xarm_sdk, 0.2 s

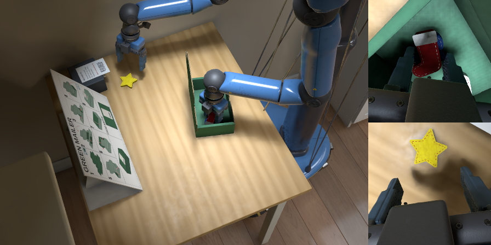R 592 -119 78, 11 18 -98, 83 -56 0, 89. L 309 131 27, 0 0 -100, 65 -76 0, 45. Base. Camera 466 995 1468, -3 -51 -86, -99 11 -3
right.set_servo_cartesian([592.4, -118.8, 78.4, -179.7, -12.1, 55.9])
right.set_gripper_position(809)
left.set_servo_cartesian([308.8, 130.8, 26.5, -180.0, -0.3, 40.7])
left.set_gripper_position(409)
base.move(0.0, 0.0, 0.0)

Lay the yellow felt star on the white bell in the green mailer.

right.set_servo_cartesian([592.6, -118.7, 78.5, -179.7, -12.1, 55.9])
left.set_servo_cartesian([308.9, 130.8, 37.3, -180.0, -0.3, 40.7])
